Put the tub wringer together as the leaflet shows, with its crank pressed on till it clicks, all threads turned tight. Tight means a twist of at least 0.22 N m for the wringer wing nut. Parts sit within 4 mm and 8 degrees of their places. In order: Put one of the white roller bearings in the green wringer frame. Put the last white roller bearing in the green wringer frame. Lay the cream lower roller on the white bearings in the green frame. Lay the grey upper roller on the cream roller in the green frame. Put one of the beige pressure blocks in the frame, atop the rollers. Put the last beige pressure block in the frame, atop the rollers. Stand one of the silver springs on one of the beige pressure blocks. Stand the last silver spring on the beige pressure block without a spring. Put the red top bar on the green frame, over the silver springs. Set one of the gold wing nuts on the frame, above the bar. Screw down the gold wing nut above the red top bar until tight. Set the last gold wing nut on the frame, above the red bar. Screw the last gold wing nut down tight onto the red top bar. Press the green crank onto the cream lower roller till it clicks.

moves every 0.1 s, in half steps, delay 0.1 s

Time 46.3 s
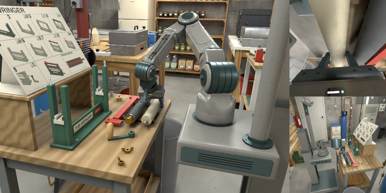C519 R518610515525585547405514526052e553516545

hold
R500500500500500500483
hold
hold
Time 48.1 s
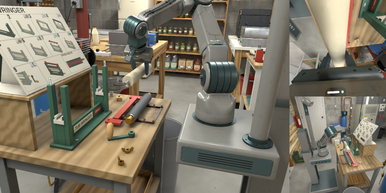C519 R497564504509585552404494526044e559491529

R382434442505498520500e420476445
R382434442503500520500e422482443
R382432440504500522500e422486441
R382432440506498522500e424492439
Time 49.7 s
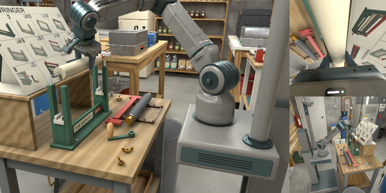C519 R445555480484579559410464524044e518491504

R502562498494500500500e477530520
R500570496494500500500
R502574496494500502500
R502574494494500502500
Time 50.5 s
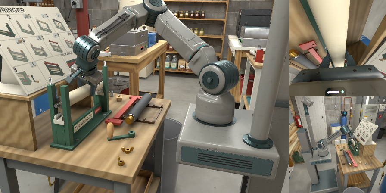C519 R445581479483582555410465526044e510502508

R505510508
R503508508504500500500
R502512502508500499500
R500516498
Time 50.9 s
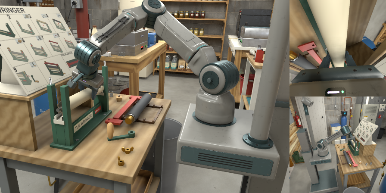C519 R445585480484581557410465525044e508504508

R502518498504500500500
R502514498
R502510494
R500508496
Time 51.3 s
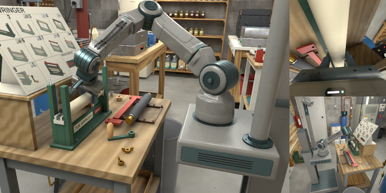C519 R445589480484580559410464524044e506506507

R502504500498500500500
R502502500
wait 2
R500496500
hold
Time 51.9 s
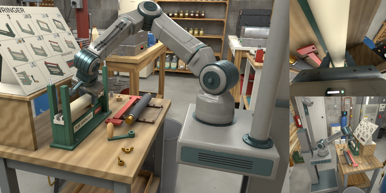C519 R445590480484580558410464524044e505506507

hold
hold
R500500500500500502514
hold
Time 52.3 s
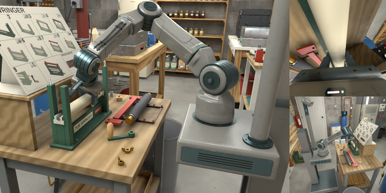C519 R445590480484580558410465524045e505506507

R502500500
R506484498500500498500
R514462497500500498494
R524430494500500498500
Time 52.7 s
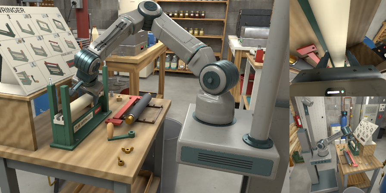C519 R446589480484580558410464524058e506506507

R534404494500500498500
R555414514502500494500
R581450544501500490500
R597494573501502486500e584472550
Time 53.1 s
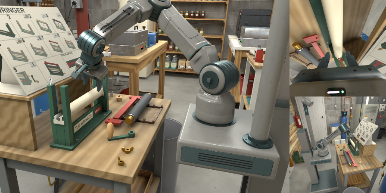C519 R455572480486580559409467524052e520493509

R600524585501502488500e582486556
R598542587501502488500e580496557
R598546587501502488500e582498552
R598544587501502488500e582502548
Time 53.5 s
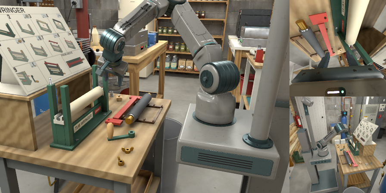C519 R475576497494581559406475525052e536491520

R596544587501500490500e585504544
R590548582501500486500e573510539
R583552572503502482500e553516534
R560552550502502476500
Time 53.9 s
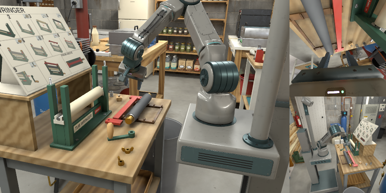C519 R494586514501580559405483525052e551493528

R534548526504502468500
R513532507502502474500
R502514500501502486500
hold
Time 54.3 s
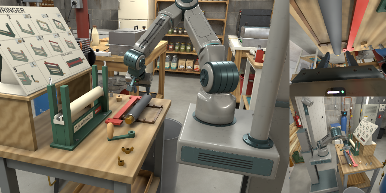C519 R501594519515578561403499526052e546497530

hold
hold
R500500500
R500506500
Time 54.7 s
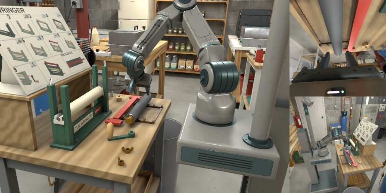C519 R501594519517578560403500526052e545497530

R500524498
R500544498
R500556496
R500558496
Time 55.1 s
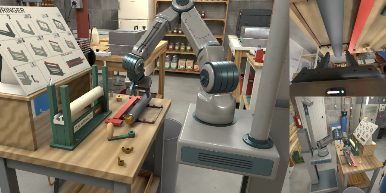C519 R501600519517578561404500526052e540502532

R502552496
R502542498
R500522498
hold
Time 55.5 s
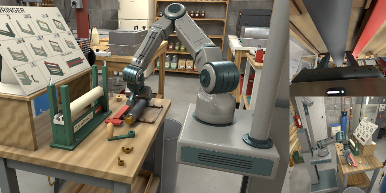C519 R501609518517578561403500526052e536508534

R500500500
R502500500500500502483
hold
R500500500
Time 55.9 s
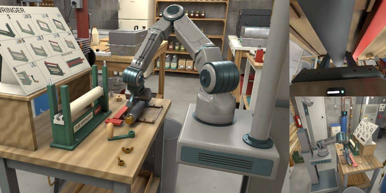C519 R501610518516578561403499526044e535509535

hold
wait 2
R500472500
R500440500
R498398498
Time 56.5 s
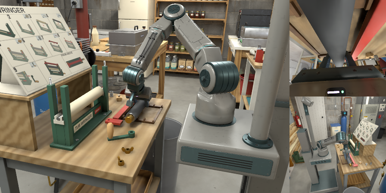C519 R501605518516578561403500526044e538505533

R493372490e565420461
R474364476502500504500
R453372457504500506500
R434382442505500510500
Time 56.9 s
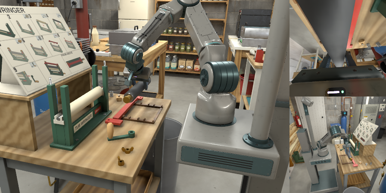C519 R497581514515578561404497526044e547490524

R423388435503500510500
R421392431503500512500e466472448
R417396430503500512500
R413404428503500514500
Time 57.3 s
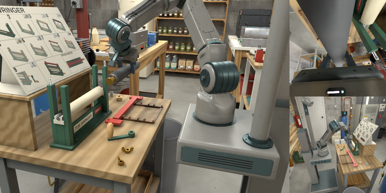C519 R483562503510577563404491527044e543484516

R407414428505498516500e453472423
R395430427506498522500e442480422
R387448428506498526500
R389478432506498528500
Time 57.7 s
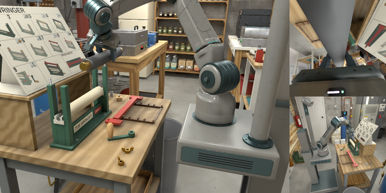C519 R463546488501575566406478526044e533480502

R400510443506498526500
R433534463
R469546482501500508500
R494532498
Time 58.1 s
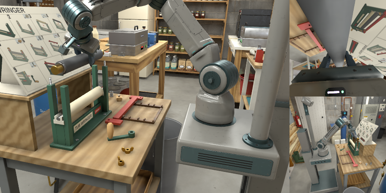C519 R445549478491572569409465524044e517485493

R500512500
hold
hold
hold
R502498498496498500500
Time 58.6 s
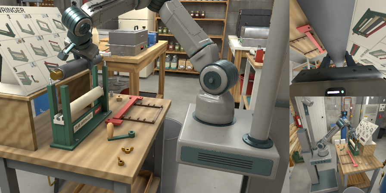C519 R445552478490572569410464524044e515487494

R502502496494498500500
R502510496492498503500
R500516496492500503500
R500520498492500503500
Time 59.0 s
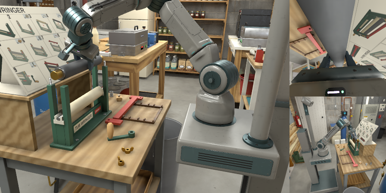C519 R445555478489574566410465524044e515488495

R502520500
R504514504
R505508508
R502508506502500500500
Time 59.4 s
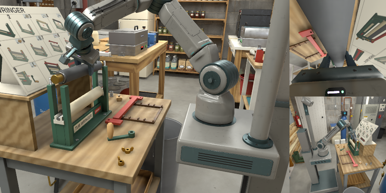C519 R445559478488576564410465525044e515489497

R500514502506500500500
R500526500506500500500
R502534498504500500500
R502544496502500500500
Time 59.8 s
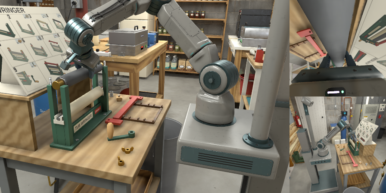C519 R445563479489573567410464524044e511492496

R502550496
R502548498
R502538498
R502528500
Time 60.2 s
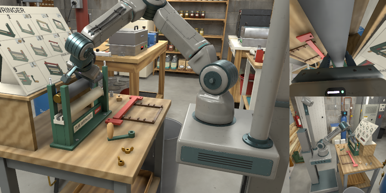C519 R445574479489572568410464524044e507496497

R500520500
R502512498
R502508498
hold
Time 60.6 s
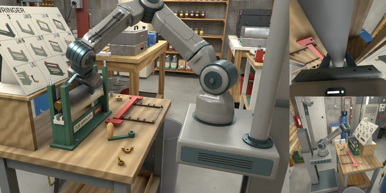C519 R445578479489573567410464524044e506498497

hold
R500496498500500500500
hold
hold
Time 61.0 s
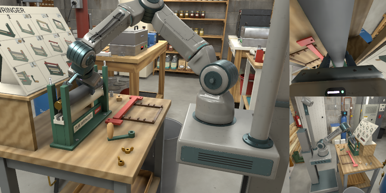C519 R445578479489573567410464524044e506498497

hold
hold
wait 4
R500500500500500500513
hold
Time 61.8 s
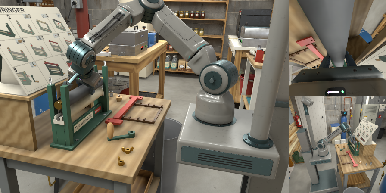C519 R445578479489573567410464524050e506498497

hold
hold
R506488500502500498500
R514468497
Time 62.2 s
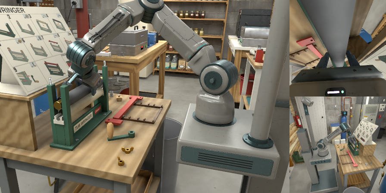C519 R445578479489573568410464524057e506498497

R522438496500500500493
R530408498500500500500
R535402520496496498500
R540418559488488499500
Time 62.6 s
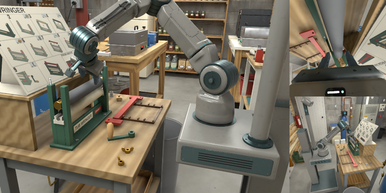C519 R450562479489573567409465523050e516488497

R541442601482482497500
R541458621480480497500
R531472622480480495500e620502586
R523482627478478496500e605526591
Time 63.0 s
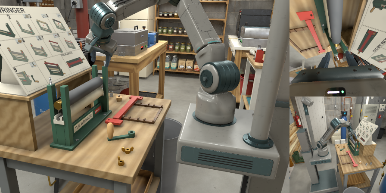C519 R458553498483581556406469516050e536482508

R511496630476476494500e585546592
R499512630475476492500e558562588
R480532622477476492500e526576582
R462550615477476490500e495586575
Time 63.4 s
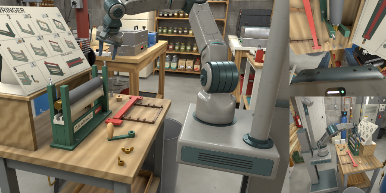C519 R459554526479591535403476504050e555494530

R449562604477476490500
R440572592477474488500
R433582579479474487500
R426588563479474485500
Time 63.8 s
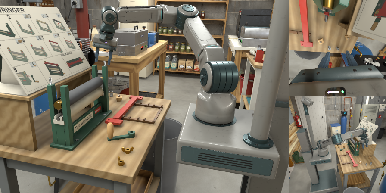C519 R448568546482597516402484490050e545513541

R419594542479476485500
R413600516481476485500
R414600496483476485500e377578460
R419594484485478485500e378572444
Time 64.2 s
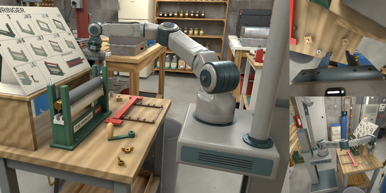C519 R433585551490600501403491477050e529527541

R438578480485478485500
R467564484485476481500
R487540491487480485500
R498518494493488492500
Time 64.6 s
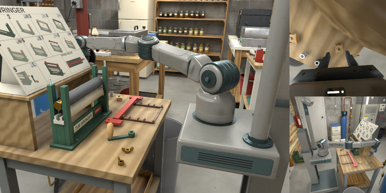C519 R423601548504599487408499461050e503544526

R500502498500496498500
hold
hold
R498524494500506500500e502502502
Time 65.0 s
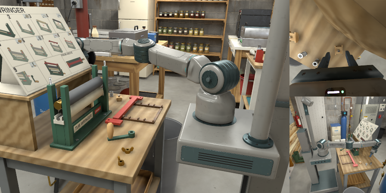C519 R423602548505599487409500459050e502545525

R497548490502510500500e502508506
R497562490
R498554496500504500500
R500534500
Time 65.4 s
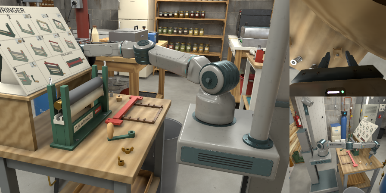C519 R422612547505599487407500464050e502548526

hold
hold
hold
R500500500500500500476
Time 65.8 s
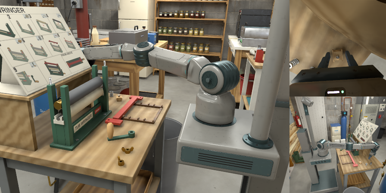C519 R422614547505599487407500464050e502549526

hold
hold
hold
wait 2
R500474500500512500500
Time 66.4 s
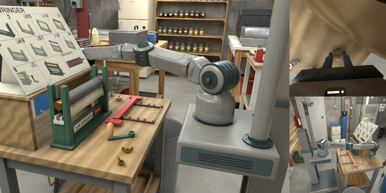C519 R422614547505599487407500464031e502549526

R500446500500528500500
R500412500500554500500
R502394498500576500500
R516378495500588500500
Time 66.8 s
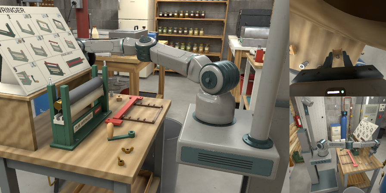C519 R422599547500599487400500498031e506540528

R535372492498588500500
R555374490498582500500
R569380487498576500500
R575386477500572500500
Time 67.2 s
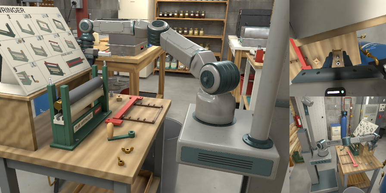C519 R430577545493599489412500548031e517525532

R576392465500568500500
R562406436498566498500
R546420409498562498500e559402456
R524440384498554498500
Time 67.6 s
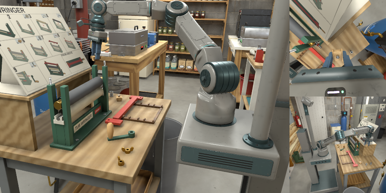C519 R444556536488599493444499583031e536505532

R511456371500546500500
R499472366498540500500
R493478364498534500500
R484486363498530500500
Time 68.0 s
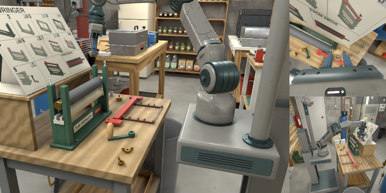C519 R445547506487599497476499597031e540486517

R480492363500528500500
R478496363500526498500
R478496363500526500500
R478496363498526500500
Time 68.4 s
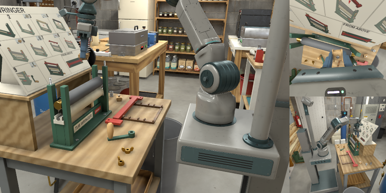C519 R441546479487599500495499600031e532481504

R478496363498526500500
R476496363498526500500
R479496367500526500500
R482500383500524500500
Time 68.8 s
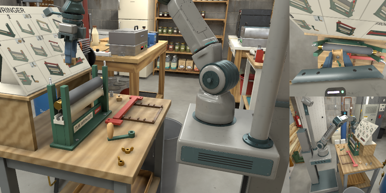C519 R436545454487599502511499599031e524481494

R485502401500520500500e447522456
R486510421500516500500e434552497
R490526447498512500500e432568525
R492536474498508500500e446562532
